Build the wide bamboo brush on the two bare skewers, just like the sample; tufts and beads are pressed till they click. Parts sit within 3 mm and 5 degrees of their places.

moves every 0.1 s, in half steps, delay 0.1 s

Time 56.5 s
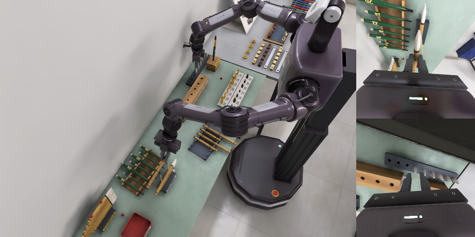C557 R513842570500600500510500600022e580737573 L470816396480590462589500454013e541719388

L504500499
hold
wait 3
L504496501
R504498501 L505496503
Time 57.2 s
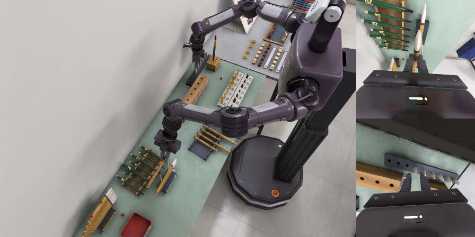C557 R513842570500600500510500600022e580738573 L471816396480590462589500454013e541720387

hold
hold
hold
L509498496
L517500493498500502500
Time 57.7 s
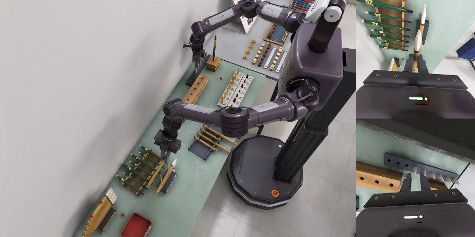C557 R513842570500600500510500600022e580738573 L471816397480590462589500454013e541719387

L518502490
L519504492
L513508495
L506510499
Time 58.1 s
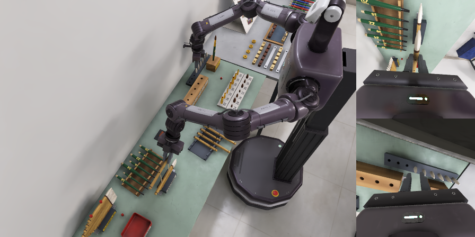C557 R513842570500600500510500600022e580738573 L474817395479590461589501454013e542720384

L504510499e493520505
L504510499e493526504
L504508499
L502504500
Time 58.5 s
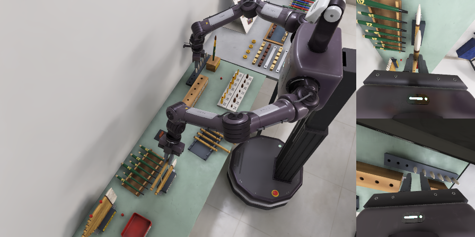C557 R513842570500600500510500600022e580738573 L474820394480590461589500454013e542723383

L502500502
hold
hold
hold
